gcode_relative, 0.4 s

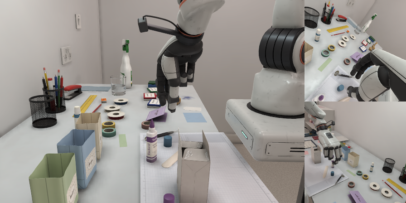R 386 59 138, 0 1 -100, 21 -98 -1, 35, tips 21 38 177, 34 94 178, 9 95 178, -14 57 94, -30 55 85. Camera 419 728 340, 2 -96 -29, -100 -3 1

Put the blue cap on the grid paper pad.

G91 G1 X1.0 Y-0.5 Z-1.0 A0.0 B0.0 C0.0 S34.5
